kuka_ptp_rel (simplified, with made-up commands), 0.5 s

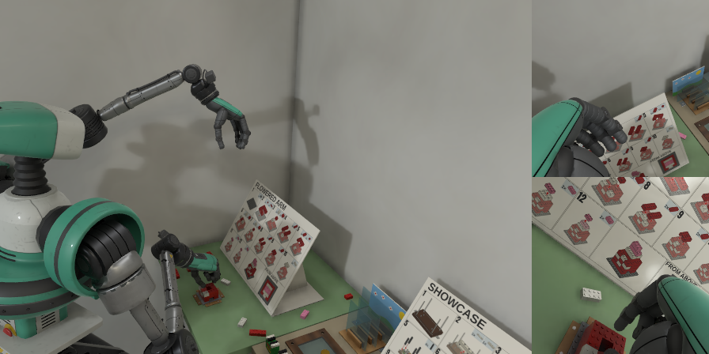R joints 12 27 -37 124 -17 -95 69, 435 -154 57, 15 -5 -99, 86 -49 15, 10, tips 14 30 124, 15 66 126, 6 43 74, -10 40 66, -21 39 59. L joints 125 -11 -81 36 111 -79 26, 503 -195 503, -27 -22 -94, -82 57 10, 45, tips 15 -17 124, 21 -77 125, 4 -77 125, -13 -77 122, -28 -80 109. Torso joints 268. Base. Camera -427 -862 878, 79 47 -38, 52 -85 3

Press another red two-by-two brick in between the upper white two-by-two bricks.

R: PTP_REL {A1 1.30, A2 -0.64, A3 0.67, A4 4.19, A5 0.29, A6 -4.78, A7 -2.55}
R: GRIP(16.5)
R: SET_thumb({thumb_x 0.5, thumb_y -3.6, thumb_z 0.1})
L: PTP_REL {A1 0.27, A2 3.18, A3 -0.04, A4 6.01, A5 -0.22, A6 0.86, A7 2.85}
L: GRIP(45.1)
SET_base({forward 0.2, left -0.1, turn_left -0.02})
